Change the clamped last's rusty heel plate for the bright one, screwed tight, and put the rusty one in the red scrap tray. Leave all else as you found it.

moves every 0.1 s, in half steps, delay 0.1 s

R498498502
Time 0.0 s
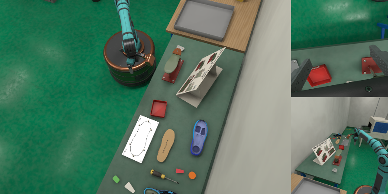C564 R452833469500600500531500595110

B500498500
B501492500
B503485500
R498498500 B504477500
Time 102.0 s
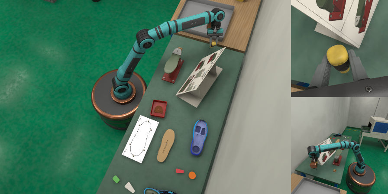C564 R606856525505587450401500490033

R494490539464404488500
R487492544468404483500
R483494550472404479500
R482496554475404475500
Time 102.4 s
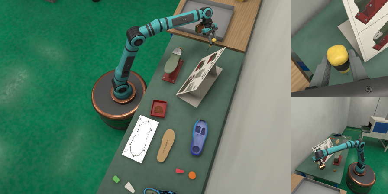C564 R605855532543573447422500437033

R482496554479410474500
R482496552485416473500
R485496544490434479500
R487498532494452485500
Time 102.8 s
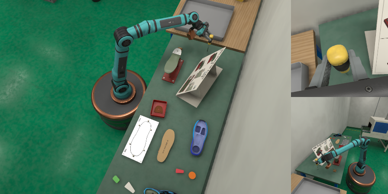C564 R602854541574560470463500407033

R492506519497474492500
R495516509500488496500
R496516502502496502500
R496512500503498508500
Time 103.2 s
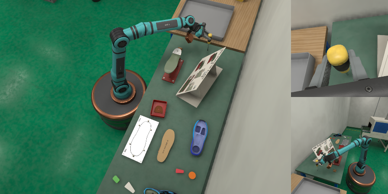C564 R601856543579557478474500403033

R494510499506500517500
R494510499507502527500
R494512501510502535500
R494512503510500537500
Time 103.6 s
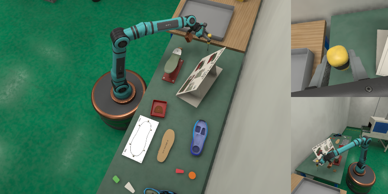C564 R600857543571567481473501404033

R492512503510500539500
R492510501510500539500
R492510501510500539500
R490510501510500537505
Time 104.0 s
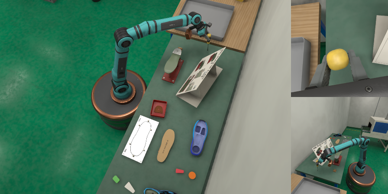C564 R599858544554583485474500404032

R490508503510500537505
R490508501510500537500
R490508501510500539505
R490508501510500539500
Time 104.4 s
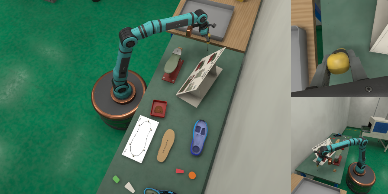C564 R598859544535593491474500403032

R490508503510500539500
R492508501510500537500
R494508501509500527500
hold
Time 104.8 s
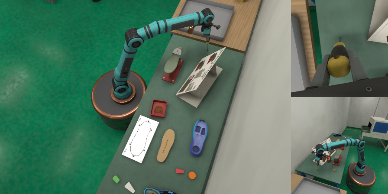C564 R597860545515599496474500403032

R496506500
hold
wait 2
R498494498500500502490
R498482498
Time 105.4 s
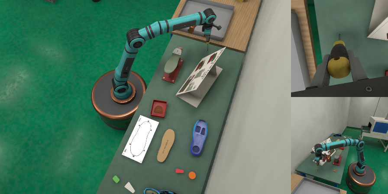C564 R597860545513599497474500403031

R496472498
R492464497
R481452494
R471434489
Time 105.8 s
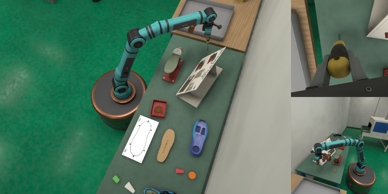C564 R596856544511599497474500403031

R454412481500500502500
R439394474500500504500
R424388468
R409390462501500506500
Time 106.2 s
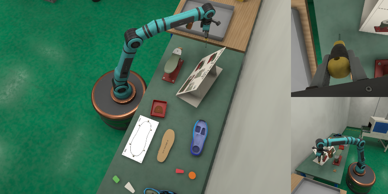C564 R588840541510599497474500403031

R397402457503500506500
R388414454503500508500
R378428449503500508500
R370440448501500510500
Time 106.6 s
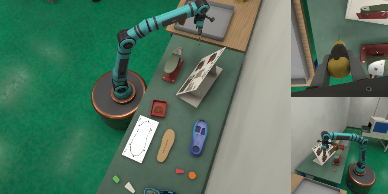C564 R570824534507600499474501403031

R365448444501500510500
R367452446501500508500
R382458451501500508500
R399464459
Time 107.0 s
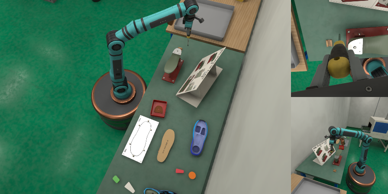C564 R547815524502600500474500403031

R428474470501500506500
R450480481
R475488491
R487492495
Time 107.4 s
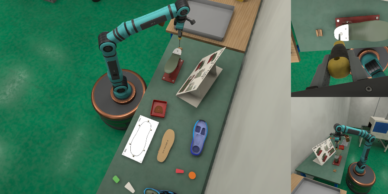C564 R535811519499600500474500403031

hold
hold
R496514500
R494530501502496500500
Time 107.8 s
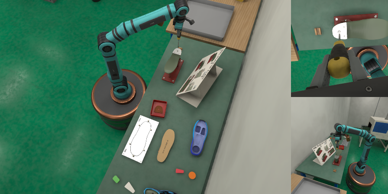C564 R535811519499600500474500403031

R494542501502478500500
R496542498500460500500
R498532498500462500500
R498522498
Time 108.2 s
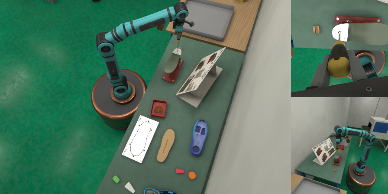C564 R534818519498600500492500400031

R496516498
R496514498500504500500
R496508500500526500500
R498502500500552500500
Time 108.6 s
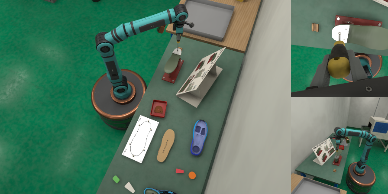C564 R534821519498600501490500400031

R500502500500586500500
R500502500500612500500
R500502500500628500500
R500502500500634500500
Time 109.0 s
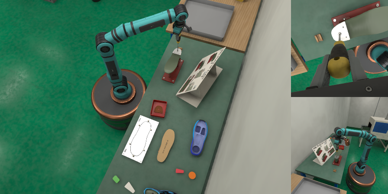C564 R534821519499600501435500424031

R500502498500634500500
R500502498500634500500
R498502498500634500500
R498502498500634500500
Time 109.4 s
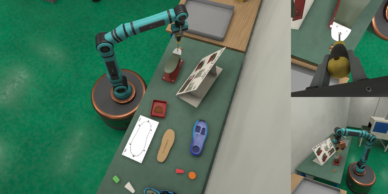C564 R535821519500600502400500497031

R498502498500634500500
R498502498500634500500
R498502498500634502500
R498502496500634502500
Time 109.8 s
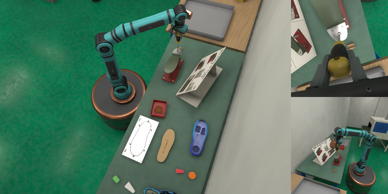C564 R535821519501600501430500571031

R498502496500634502500
R496502498500636500500
R496502498500636500500
R496502498500634502500
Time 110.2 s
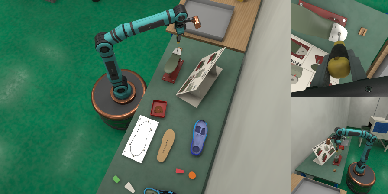C564 R535821518502600500506500600031

R496502498500634502500
R496502500500634502500
R496502500500634502500
R496502500500634502500
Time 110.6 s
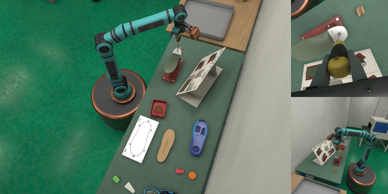C564 R534821518502600499577499564031

R496502500500634502500
R496502502500634502500
R496502502500634502500
R496502502500634502500
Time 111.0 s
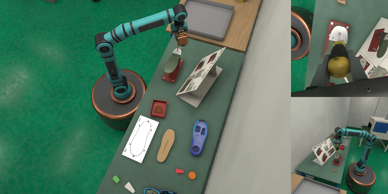C564 R534821518500600498599500486031

R498502502500634502500
R498502502500630500500
R498502500502614500500
R498500500502590500500
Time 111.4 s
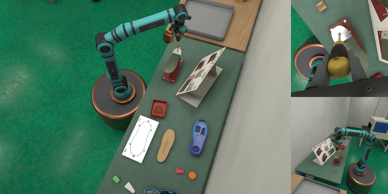C564 R534821519499600499560500420031

R498492500502556500500
R498486500500522500500
R498484500500480500500
R496488498500446500500
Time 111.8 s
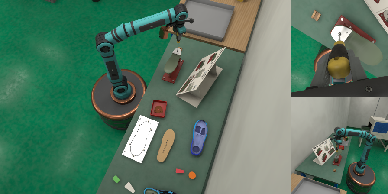C564 R534820519498600499544500410031

R498494498500410500500
R498496498500386498500
R498496498500374498500
R498496496500372498500
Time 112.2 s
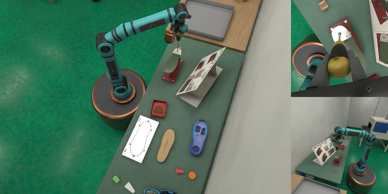C564 R534820519499600499589500454031

R498496498500372500500
R500498498500370500500
R500498498502370498500
R500498498502372498500
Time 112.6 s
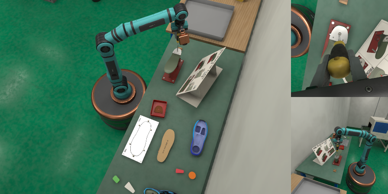C564 R535820518500600499595501532031

R498496498502372498500
R498496500500372498500
R498496500500372498500
R498496500502372500500
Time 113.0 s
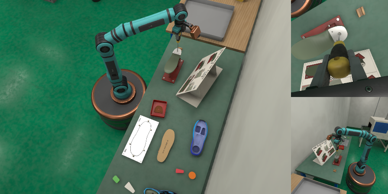C564 R535820519501600499544500590031

R498498500502372500500
R500498500502372500500
R498498500502372500500
R498496500500372500500
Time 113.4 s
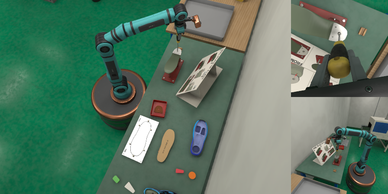C564 R535820519501600501466500594031

R496496500500370500500
R496496500502370500500
R496498500502368500500
R496498500502368500500
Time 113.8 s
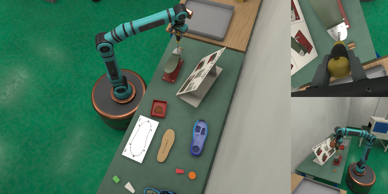C564 R535819519501600502408500540031

R496498500500366500500
R496496500500372500500
R496496498500390500500
R496500498500418500500
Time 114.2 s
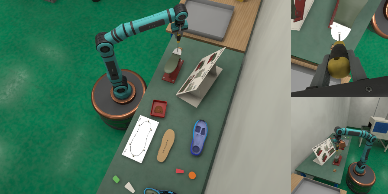C564 R535820519500600502407500464031

R496508498500454500500
R498514498
hold
hold
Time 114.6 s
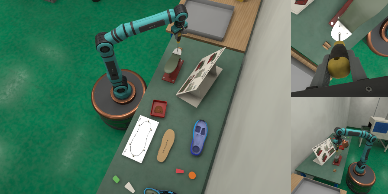C564 R534821519499600502416500446031

hold
R498502500500528500500
R498504500500558500500
R498504500500592500500
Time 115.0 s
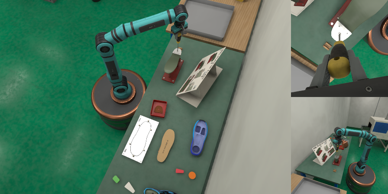C564 R534821519499600502409500458031

R498504498500616500500
R500504498500630502500
R500504498500636502500
R498504498500634502500
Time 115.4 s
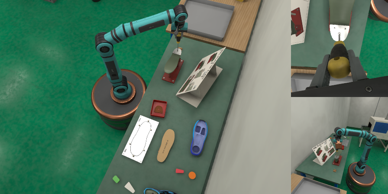C564 R535821519500600502405500531031

R496504498500632500500
R496504498500632500500
R498504498500632500500
R498504498500630502500
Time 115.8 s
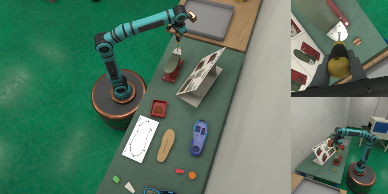C564 R535821519502600501457500590031

R498504498500630502500
R496504498500630502500
R496504500500630502500
R496504500500630502500
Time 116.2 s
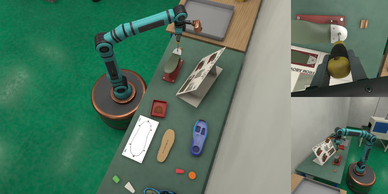C564 R535821518502600500535499594031

R496504500500630502500
R496504500500630502500
R496504500500630502500
R496504502500630502500
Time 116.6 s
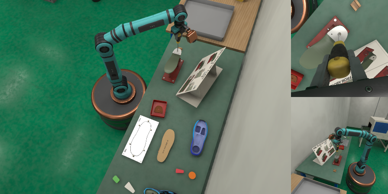C564 R534821518501600499591500540031

R496504502500612502500
R496504502500584500500
R496504500500560500500
R498504500500548500500
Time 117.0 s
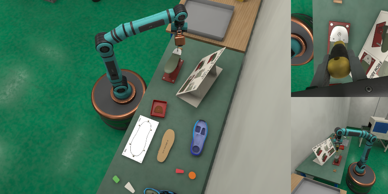C564 R534821518500600498599500484031

R498504500502546502500
R498504500500544502500
R498504500500544500500
R496504502500544500500
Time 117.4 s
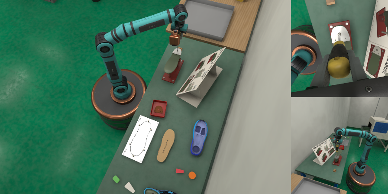C564 R534821518499600499591500458031

R498504500500546500500
R498504500500546500500
R498504500500546500500
R498504500500544500500
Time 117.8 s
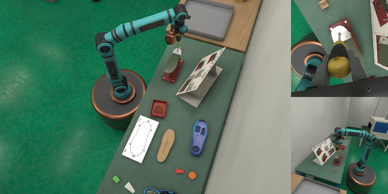C564 R534821518499600499576500435031

R498504500500544500500
R498504500500540500500
R498504500500536500500
R498504500500530500500
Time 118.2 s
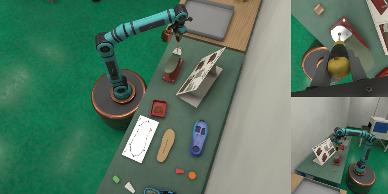C564 R534821519499600499558500418031

R498504500500528500500
R498504500500526500500
R498504500500526500500
R498498500500520500500
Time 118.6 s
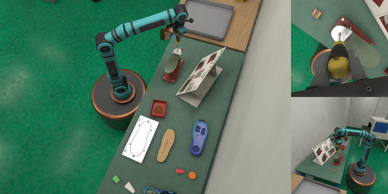C564 R534821519498600499544500410031

R496490500
R496486500500486500500
R496488500500456498500
R498492498502420498500
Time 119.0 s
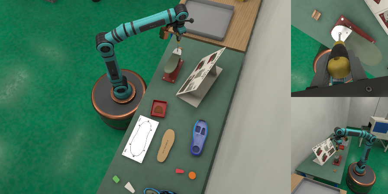C564 R534820519498600499549500413031

R498496498500392498500
R498496496500376500500
R498496498500372500500
R500498498500370500500
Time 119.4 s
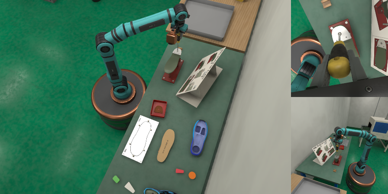C564 R534820519499600499594501466031

R500498498500372498500
R498498498500372498500
R498496498502372498500
R498496498502370498500
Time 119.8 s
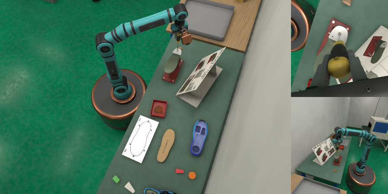C564 R534820518500600499590501544031

R500496500502372498500
R500496500500372498500
R498498500500372500500
R498498500500372500500
